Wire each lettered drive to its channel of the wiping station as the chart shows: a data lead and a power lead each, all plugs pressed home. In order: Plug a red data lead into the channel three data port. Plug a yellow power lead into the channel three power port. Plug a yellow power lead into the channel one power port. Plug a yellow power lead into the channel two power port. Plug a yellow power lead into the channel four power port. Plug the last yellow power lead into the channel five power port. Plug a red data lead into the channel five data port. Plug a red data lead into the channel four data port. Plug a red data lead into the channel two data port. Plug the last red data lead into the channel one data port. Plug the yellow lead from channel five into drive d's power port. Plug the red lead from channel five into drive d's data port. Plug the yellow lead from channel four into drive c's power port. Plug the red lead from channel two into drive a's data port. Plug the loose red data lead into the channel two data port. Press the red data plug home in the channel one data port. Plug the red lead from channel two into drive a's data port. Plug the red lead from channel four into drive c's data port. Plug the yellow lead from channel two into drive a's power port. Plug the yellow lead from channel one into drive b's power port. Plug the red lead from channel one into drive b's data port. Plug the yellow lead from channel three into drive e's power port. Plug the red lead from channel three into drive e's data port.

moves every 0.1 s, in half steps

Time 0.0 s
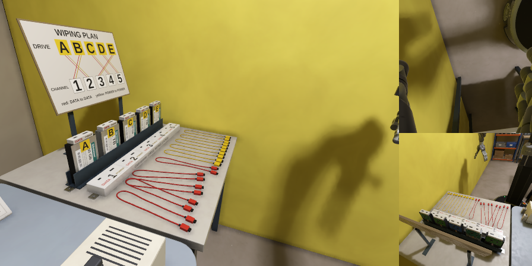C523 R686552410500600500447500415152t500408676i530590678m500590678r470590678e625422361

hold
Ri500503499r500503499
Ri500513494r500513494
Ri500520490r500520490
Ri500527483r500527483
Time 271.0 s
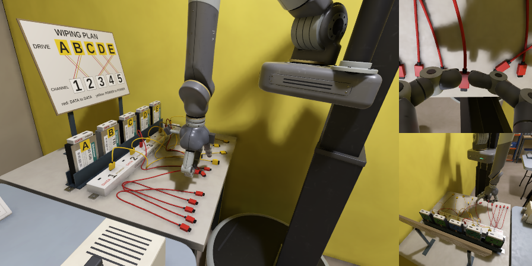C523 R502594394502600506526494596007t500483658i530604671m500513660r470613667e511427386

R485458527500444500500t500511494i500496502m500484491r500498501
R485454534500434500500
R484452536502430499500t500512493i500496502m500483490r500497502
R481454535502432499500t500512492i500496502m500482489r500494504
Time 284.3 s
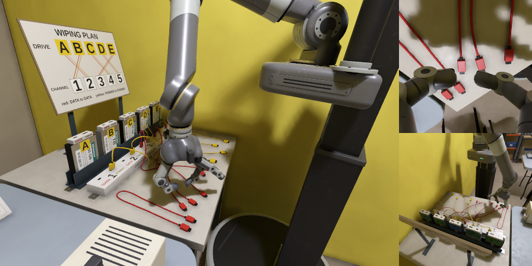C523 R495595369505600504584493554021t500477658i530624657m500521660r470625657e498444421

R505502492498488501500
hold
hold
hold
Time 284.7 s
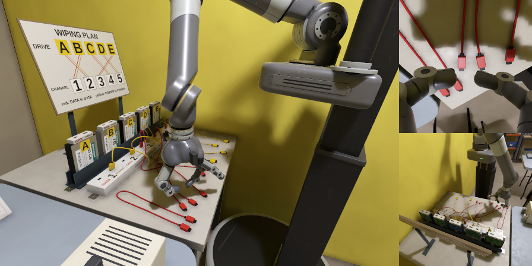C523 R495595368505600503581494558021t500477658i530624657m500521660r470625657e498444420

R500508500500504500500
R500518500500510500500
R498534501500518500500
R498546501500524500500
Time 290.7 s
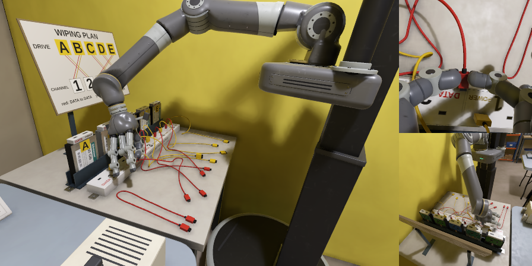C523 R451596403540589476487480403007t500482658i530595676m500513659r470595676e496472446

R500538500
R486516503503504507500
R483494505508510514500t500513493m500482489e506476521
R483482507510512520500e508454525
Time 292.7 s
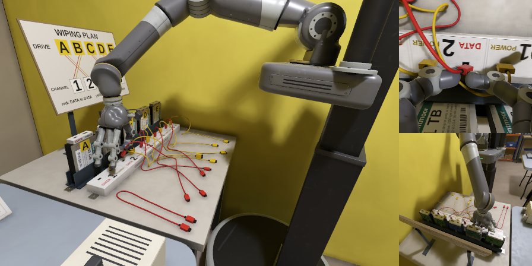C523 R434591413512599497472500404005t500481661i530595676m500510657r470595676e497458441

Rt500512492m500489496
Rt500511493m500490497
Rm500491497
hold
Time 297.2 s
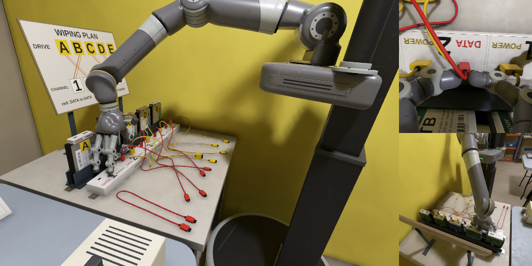C523 R432597413515599497471501404007t500483659i530596676m500513661r470595676e495466438

R501500497t500510494i500506497m500484491r500507497
Rt500503497i500517491m500495496r500517491
Rt500498498i500522487m500503498r500522487
R500500500t500497499i500518488m500505499r500518488
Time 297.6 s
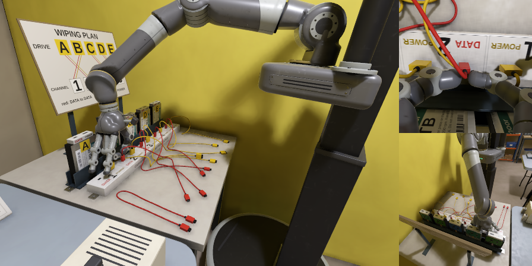C523 R433597413515599497471501404008t500482658i530614666m500514660r470615665e495466438

Rt500497499i500511491m500506499r500513490
Ri500508493m500505500r500508493
Rt500499500
hold
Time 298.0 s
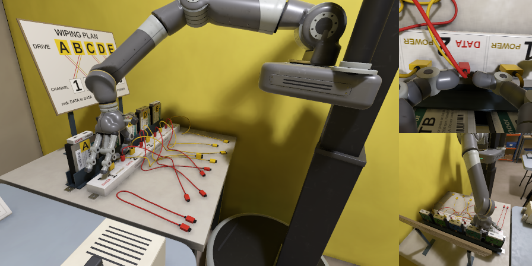C523 R433597413515599497471501404016t500480658i530621660m500519660r470623658e495466438

Ri500505496
Rm500500501
Ri500502498
Rm500499501
R500498500t500497500m500503500
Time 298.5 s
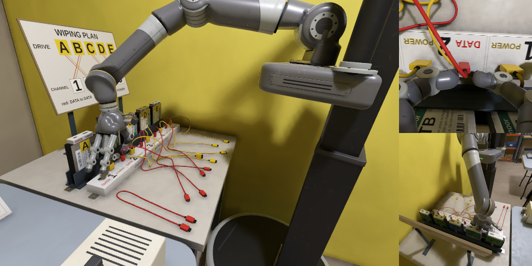C523 R433597413515599497471501404016t500480658i530625657m500519660r470623659e495466438

R500488500
R502476499
R504454499m500502500
R509436496500502500500m500501500
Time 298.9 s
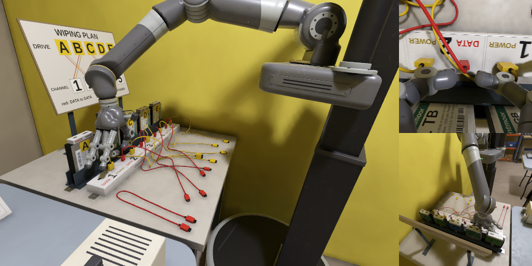C523 R433593413515599497471501404022t500477658i530625657m500522660r470623659e496461439

R522434489500512500500m500499500
R533446481500526500500
R542470471501548502500e517448511
R548490464501564502500
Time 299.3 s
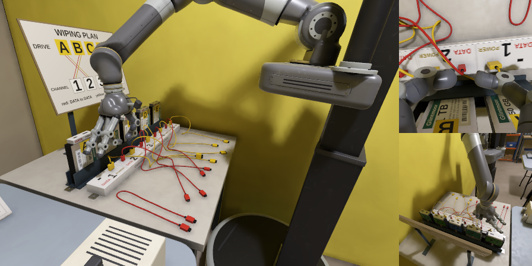C523 R440580408513599494451501413021t500477658i530625657m500521660r470623659e500447441

R552498458501570502500
R552498456501572502500
R552498456501572504500
R551498459501572504500
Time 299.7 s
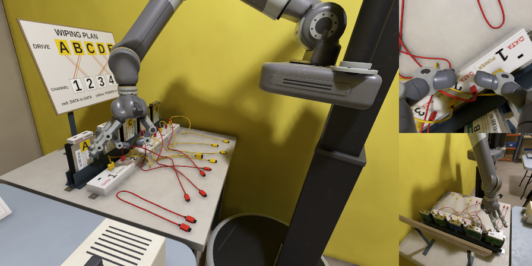C523 R451579399506599490413500451021t500477658i530625657m500521660r470623659e503435436

R552498456501570502500
R552498456503570501500
R552500456503572501500
R550502457503572501500
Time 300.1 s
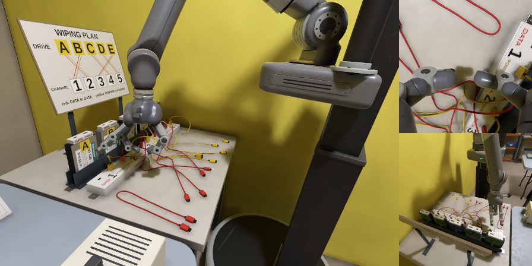C523 R462579389498600491400499505021t500477658i530625657m500521660r470623659e507425421

R550508457504572500500
R551512454504570500500
R551516454504570500500
R550520457506572500500
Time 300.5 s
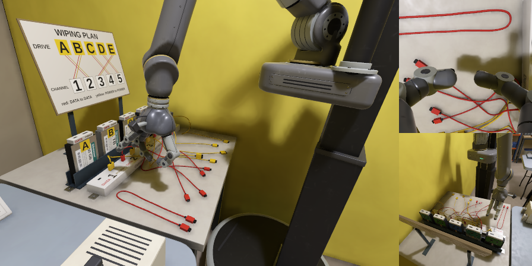C523 R473582379494600496418498557021t500477658i530625657m500521660r470623659e511421399

R550522457506570498500
R551524454504570499500
R549526455504570499500
R549524455504570499500
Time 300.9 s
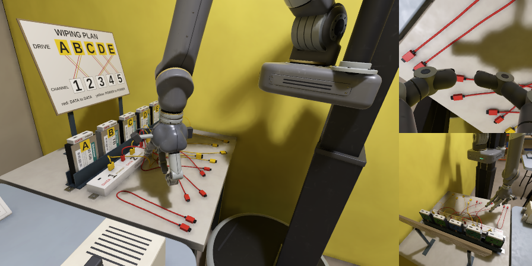C523 R484587369495600502461496592021t500477658i530625657m500521660r470623659e518424377

R550524457503570497500
R548526458503570497500
R546524458503568497500
R545522461501562497500
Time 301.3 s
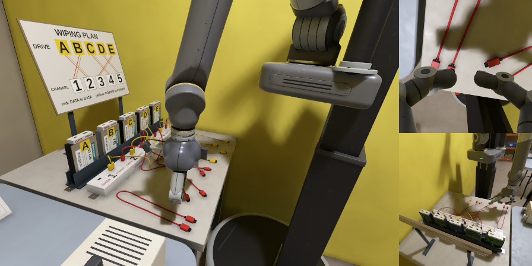C523 R495593360500600506515494599021t500477658i530625657m500521660r470623659e525430361

R532516472501546497500
R519510484499528498500
R510504492500514500500
R504502499
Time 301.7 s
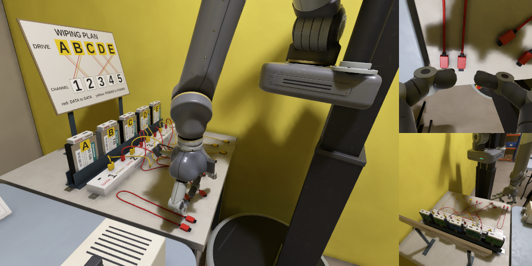C523 R500595356502600506540494591021t500477658i530625657m500521660r470623659e529432356

hold
hold
R498506501
R496516501
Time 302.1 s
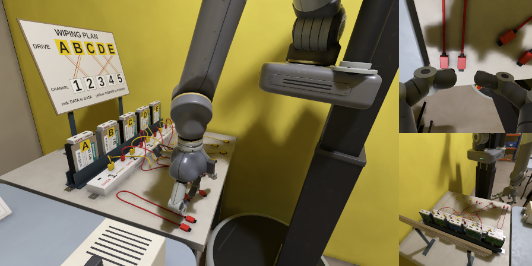C523 R500596356502600506540494591021t500477658i530625657m500521660r470623659e528433355

R491530504500502500500
R485540506500504500500
R486544508498506501500
R490542506
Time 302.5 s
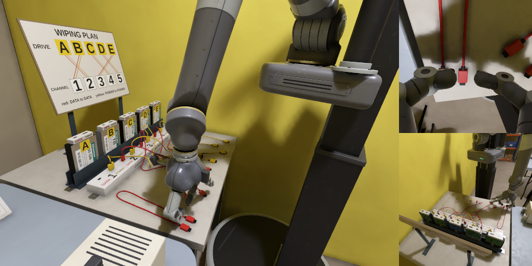C523 R497604357503600506543494590021t500477658i530625657m500521660r470623659e523440356

R494534502
R502524499500500500500
R513512495
R518504491
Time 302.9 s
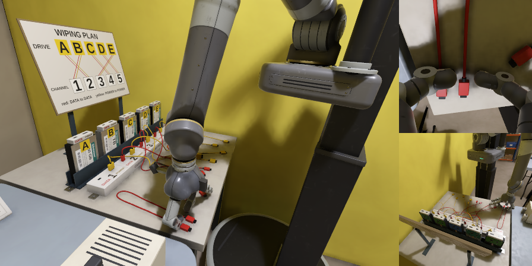C523 R498610356503600506543494590021t500477658i530625657m500521660r470623659e521445355

R515500494
R509500496
hold
hold
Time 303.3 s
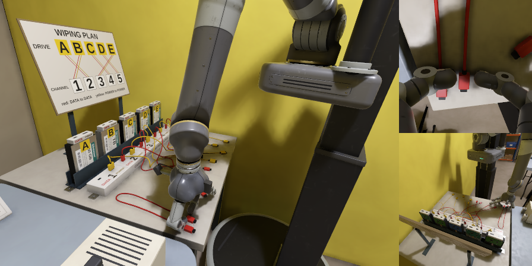C523 R500610355503600505543494590021t500477658i530625657m500521660r470623659e522445354

hold
R500498500500498500500
R500498500500496500500t500504500m500496500
Rt500505500m500495500
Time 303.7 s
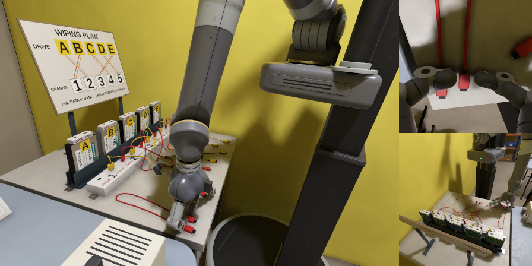C523 R500610355503600505542494591020t500477658i530625657m500520660r470623659e522445354

Rm500495500
R498500501t500504500m500495500
Rt500503500m500495500
R500500500t500503500m500495500
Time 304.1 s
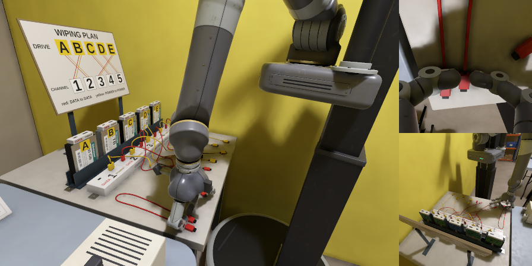C523 R500610355503600505542494591010t500482658i530625657m500515660r470623659e522445354

Rt500501499m500497498
Rt500503498i500496503m500494497r500499500
R500500500i500495505r500498501
R500490500i500494505r500498501
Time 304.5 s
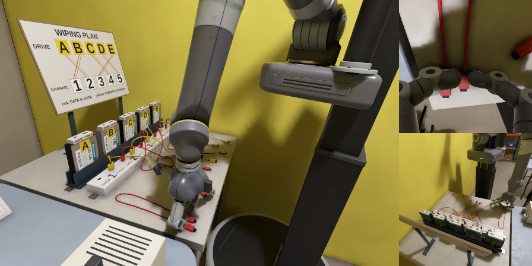C523 R500610355503600505542494591008t500482658i530622659m500513660r470619662e522445354

R500474500i500494505m500493497r500501499
R500454500t500504498r500502498e513458510
R501442502i500495503m500492496r500502498e520448512
R499450503t500505497i500496503m500491495r500502498e520458507
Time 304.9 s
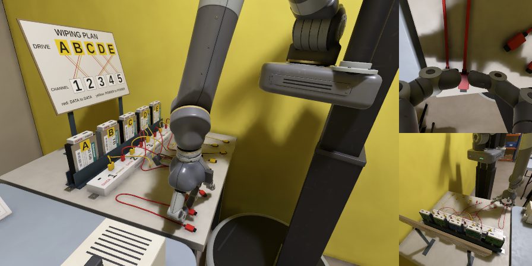C523 R500600355502600505542494591007t500482658i530615665m500513660r470614666e525436356

R501468502t500506497i500495503m500490495r500503498e516474502
R502484499i500496503r500503498e510488498
Rt500507496i500495503m500489494e504498499
hold
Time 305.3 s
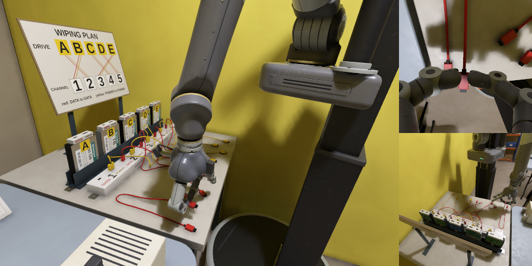C523 R500596355502600505542494591007t500482658i530610668m500513660r470615665e527433357

Rt500508495i500496502m500487493r500499500
hold
Rt500509495i500497502m500486493r500498501
Rt500510495i500497502m500485492r500493504
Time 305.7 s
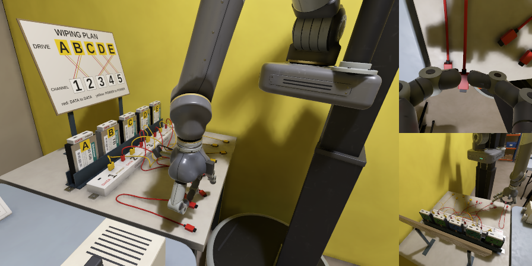C523 R500596355503600505542494591007t500482658i530606670m500512660r470613666e527433357

Rt500510494i500496502m500485491r500492505
Rt500511494i500496502m500484491r500492505
Rt500511493i500496502m500484490r500492505
hold
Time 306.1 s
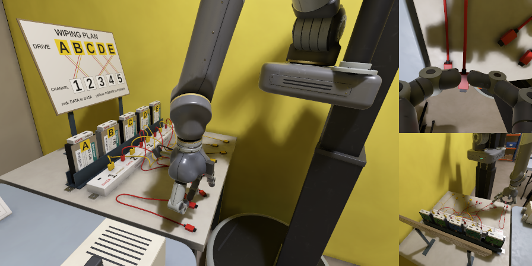C523 R500596355503600506542494591007t500482659i530602673m500512660r470605671e527433357

R496498501500494500500t500512493i500497502m500482489r500495503
R489496504500484500500t500513492i500496502r500496502
R478492509500470500500i500496502m500481488
R463486515501452502500
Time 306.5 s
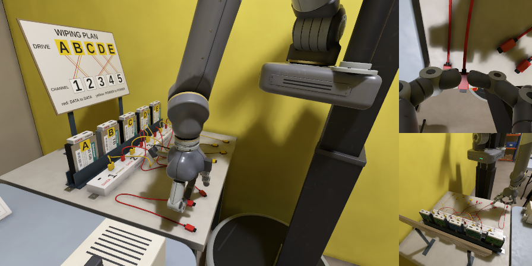C523 R497595356502600506530494595006t500482659i530597675m500512660r470598675e526432358

R453482518503438501500i500498501r500497501
R450480520503432501500
R447478518501430502500
R448478520501430502500
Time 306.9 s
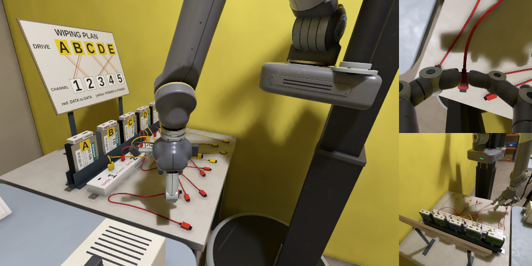C523 R486591360497600507478493597007t500482659i530596676m500512660r470595676e522430365

R449480522501432502500
R448480520501432502500
R446478521501430502500
R446480521499430503500
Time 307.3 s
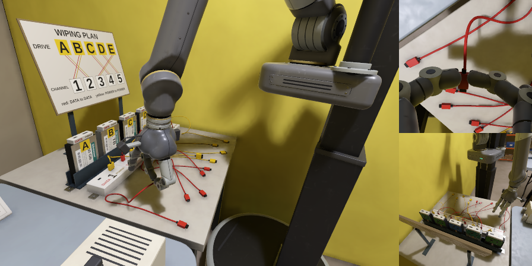C523 R474586365493600505431491572007t500482659i530596676m500512661r470595676e517427375

R446484521499430503500
R449486522499430503500
R448490520499430503500
R446494521499430503500
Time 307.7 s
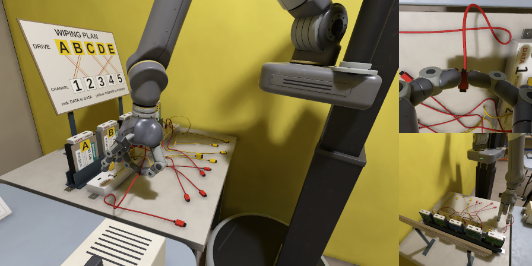C523 R463583369490599500406490531007t500482659i530596676m500512661r470595676e510427390

R447498523499430503500
R447502523496430501500
R446504521496430501500
R444506522496430501500
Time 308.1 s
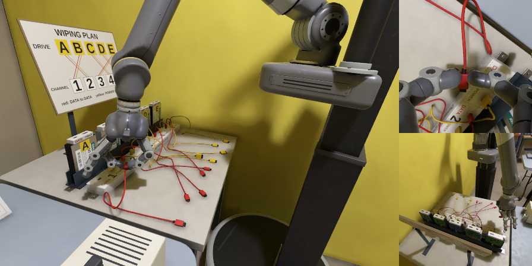C523 R450583374490599492405489470007t500482659i530596676m500512661r470595676e503433409

R446506521498430501500
R446504521498430501500
R448504520496430500500
R448506520496432500500e482570565
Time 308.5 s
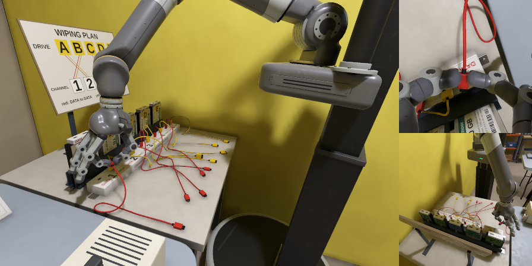C523 R438584378497599487435488425007t500482659i530596676m500512660r470595676e498445426

R450508520496434500500e484572547
R459508516495436498500e486568525
R483514507491444488500e487572510
R525526492487462473500
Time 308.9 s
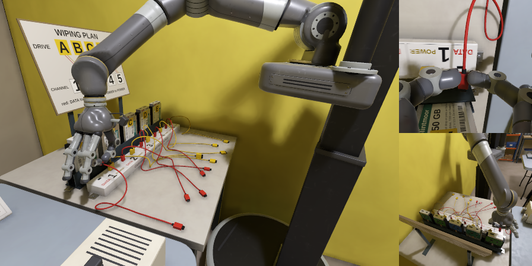C523 R430586382509598483476485404007t500482659i530596676m500512660r470595676e494461433

R557536480485474461500
R567542474484482459500
R558546479488486464500
R534550489494492479500
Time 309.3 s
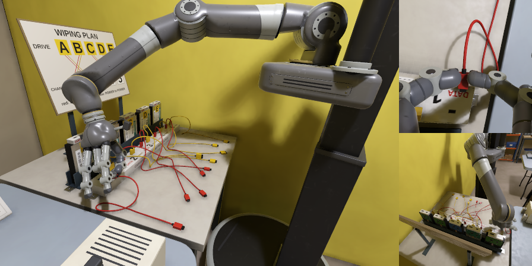C523 R443595377539589476487480403007t500482659i530596676m500512660r470595676e492480427

R507542497
R489518504502504506500
R480496508507508512500
R481486505509512518500
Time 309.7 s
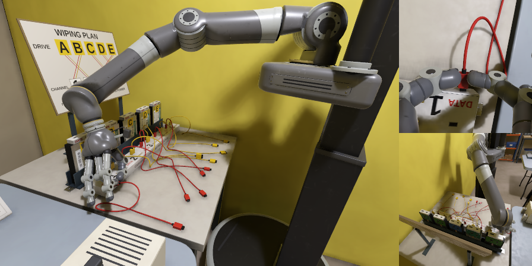C523 R443600377538589476485481403007t500482659i530596676m500512660r470595676e492484425

R479484506511512523500
R480484508515514527500
R483484507514514525500
R486482503511512522500
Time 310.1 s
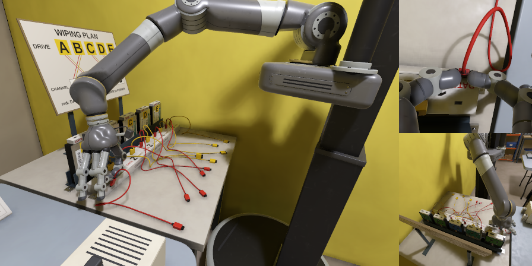C523 R438597379519597483478487403007t500482659i530596676m500512660r470595676e493470429

R486480503509508518500t500514491i500499500m500481489r500499500
R485478506507504508500
R475478508509504501500
R458484512513504499500
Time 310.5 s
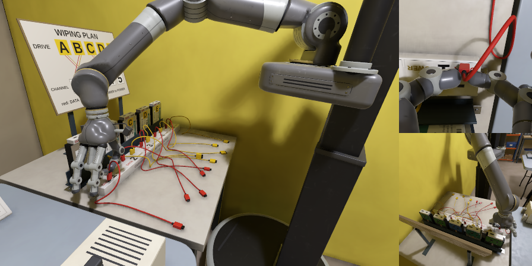C523 R434593380511599489474492404007t500483659i530594676m500513661r470594676e493463427

R454492514514504499500
R465496509510502498500
R479498506506500500500
hold
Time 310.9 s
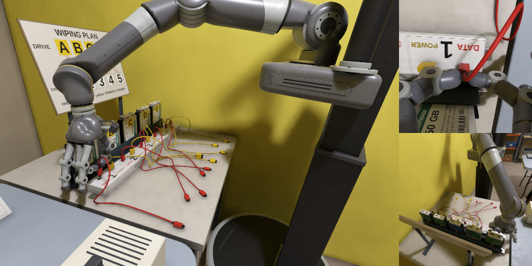C523 R426592382512599496472499404007t500483659i530595676m500513661r470594676e492468420

hold
hold
hold
hold
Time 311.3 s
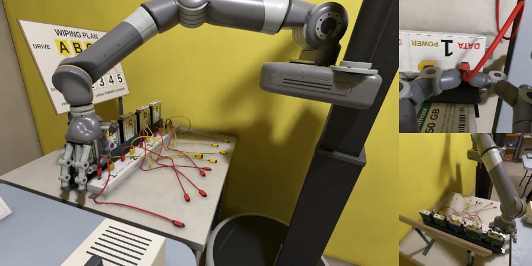C523 R426592383512599497472500404007t500483659i530595676m500513661r470594676e492468419

hold
hold
hold
hold
